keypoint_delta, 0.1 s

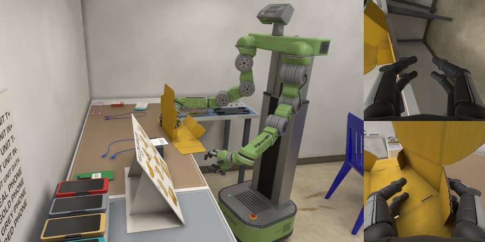R -68 635 1629, -25 25 -93, -97 -1 26, 72, tips 18 -44 147, 18 44 146, -18 45 147, -18 -44 147. L 167 710 1280, -56 50 66, 32 87 -38, 30, tips 19 23 147, 18 -23 147, -18 -23 147, -18 23 147. Base. Camera 1464, 1 35 93, 100 -3 0

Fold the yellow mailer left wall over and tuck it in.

R505517496485509507515504498t500500499i500492499m500494500r500503501 L498501500499497501501505498t500500500i500500500m500500500r500501500 B500500500
